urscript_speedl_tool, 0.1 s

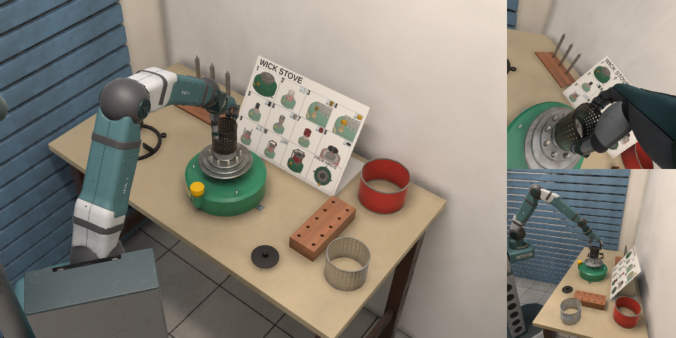R -86 1177 1371, 0 100 0, 44 0 90, 69, tips 15 3 124, 21 87 125, 4 88 126. Base. Camera 1427, 0 70 71, 100 0 0

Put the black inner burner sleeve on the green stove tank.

speedl(in_tool([-0.001, 0.001, 0.011, 0.00, 0.00, 0.00]), a=5)
rq_move(109)
set_thumb([0.000, 0.000, 0.000])
set_index([0.000, 0.000, 0.000])
set_middle([0.000, 0.000, 0.000])
set_base([0.000, 0.000, 0.00])
